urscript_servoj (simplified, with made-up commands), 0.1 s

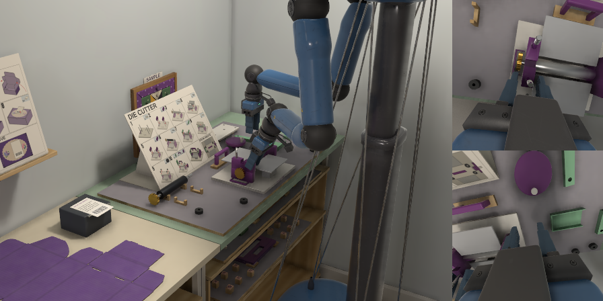R joints -9 3 97 0 -99 9, 449 -157 124, 0 0 -100, 0 -100 0, 38. L joints -42 -26 114 -17 -71 46, 311 88 100, 41 0 -91, 0 -100 0, 38. Torso joints 830. Base. Camera -625 1845 1001, 47 -79 -39, -86 -52 1
right: servoj([-0.1577, 0.0447, 1.6874, -0.0011, -1.7283, 0.1600])
right: rq_move(151)
left: servoj([-0.7377, -0.4545, 1.9927, -0.2955, -1.2368, 0.7956])
left: rq_move(151)
set_torso([0.830])
set_base([0.000, 0.000, 0.0000])

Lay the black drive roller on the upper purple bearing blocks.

left: servoj([-0.7378, -0.4551, 1.9940, -0.2955, -1.2376, 0.7951])
set_base([0.000, 0.000, 0.0001])
